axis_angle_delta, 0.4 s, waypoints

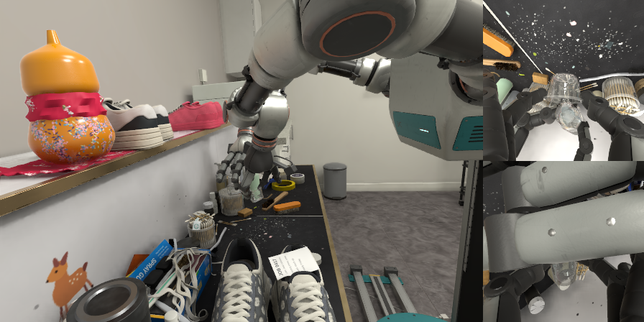R 590 94 145, 9 55 -83, 24 80 55, 24, tips 0 -22 144, 23 78 145, 0 19 146, -23 77 145. L 549 105 136, 26 -33 -91, 50 85 -17, 39, tips 0 29 145, 23 -89 140, 0 -27 146, -23 -93 137. Camera 428 777 373, 21 -95 -22, -98 -20 -8

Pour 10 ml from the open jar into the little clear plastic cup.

right position: 0.0 -0.1 0.0; rotation: -0.59 -0.80 0.12 0.5; gripper: 1.0; thumb: 0.0 3.0 -1.5; index: 0.0 0.0 0.0; middle: 0.0 -4.5 -2.9
left position: 0.0 0.0 -0.2; rotation: -0.14 -0.99 0.00 3.7; gripper: 2.4; thumb: 0.0 -0.5 -0.1; index: 0.0 -0.5 -0.4; middle: 0.0 0.8 -0.2; ring: 0.0 0.0 0.0
